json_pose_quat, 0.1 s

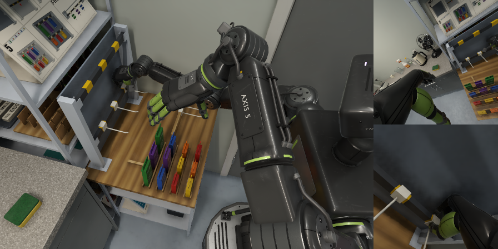R 692 -528 192, 7 -24 -97, 97 -22 12, 8, tips 15 30 124, 15 62 125, 7 45 63, -10 43 56, -22 42 51. L 422 -67 583, 0 0 -100, -100 0 0, 96, tips 15 12 123, 21 -106 124, 4 -106 125, -13 -107 122, -28 -104 102. Base. Camera 418 304 1044, -2 -59 -80, -100 -2 4
{"right": {"position": [0.692, -0.528, 0.192], "rotation": [0.115, 0.779, 0.615, -0.047], "gripper": 0.008, "thumb": [0.015, 0.030, 0.124], "index": [0.015, 0.062, 0.125], "middle": [0.007, 0.045, 0.063], "ring": [-0.010, 0.043, 0.056], "little": [-0.022, 0.042, 0.051]}, "left": {"position": [0.422, -0.067, 0.583], "rotation": [0.000, 0.707, -0.707, -0.001], "gripper": 0.096, "thumb": [0.015, 0.012, 0.123], "index": [0.021, -0.106, 0.124], "middle": [0.004, -0.106, 0.125], "ring": [-0.013, -0.107, 0.122], "little": [-0.028, -0.104, 0.102]}, "base": [0.000, 0.000, 0.000]}

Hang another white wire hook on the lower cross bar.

{"right": {"position": [0.691, -0.529, 0.193], "rotation": [0.119, 0.778, 0.614, -0.049], "gripper": 0.011, "thumb": [0.015, 0.027, 0.124], "index": [0.015, 0.065, 0.125], "middle": [0.007, 0.044, 0.063], "ring": [-0.010, 0.042, 0.056], "little": [-0.021, 0.041, 0.051]}}
